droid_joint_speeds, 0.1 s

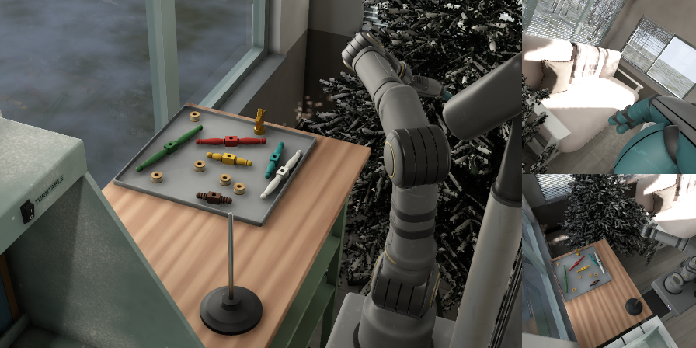R joints 92 -6 32 100 -49 89 114, 103 -357 354, -16 -30 -94, -95 -19 23, 81, tips 13 -10 103, 18 89 104, 3 90 105. Torso joints 569. Base. Camera -14 955 1149, 27 -75 -60, -94 -35 2

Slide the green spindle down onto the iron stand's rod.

[0.00, -0.02, 0.00, 0.01, 0.01, 0.00, 0.00, 0.00, 0.000, 0.000, 0.000, 0.000, 0.000, 0.000, 0.000, 0.000, 0.000, 0.000, 0.030, -0.210, -0.03]
